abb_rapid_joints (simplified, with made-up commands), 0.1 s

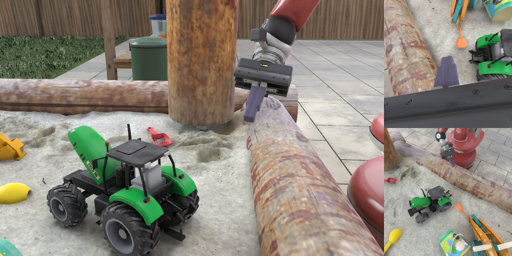R joints -6 29 -6 122 89 49 31, 543 170 290, 30 73 -62, 95 -31 10, 0. Torso joints 82. Camera 610 831 514, 7 -93 -36, -100 -7 0
MoveAbsJ [-5.6,28.7,-5.6,122.1,89.0,48.8,30.8], v10, fine, tool0;
g_MoveTo 0.0;
Set_torso [81.5];

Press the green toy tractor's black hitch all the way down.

MoveAbsJ [-8.1,30.4,-5.1,121.5,95.4,41.7,34.6], v150, fine, tool0;
